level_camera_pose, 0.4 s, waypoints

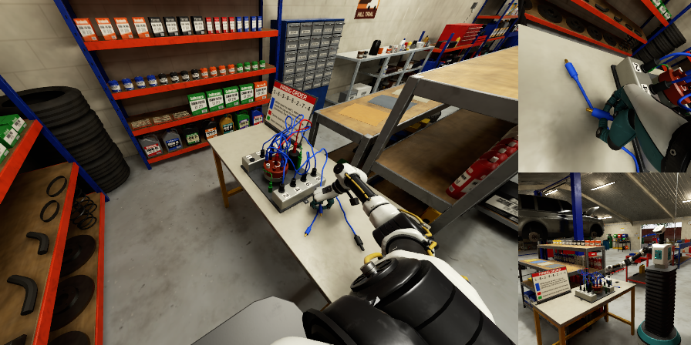R 284 698 510, 6 100 1, -99 6 10, 3, tips 18 33 107, 18 57 109, 6 45 63, -10 42 56, -22 42 51. Base. Head -30 42. Camera 724, 0 67 74, 100 0 0
R571674377506600501401506510003t500500500i500500500m500500500r500500500l500500500 B500500500 E500500

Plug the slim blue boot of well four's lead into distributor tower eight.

R539663360505596527401500515000t503522485i506475480l501499501
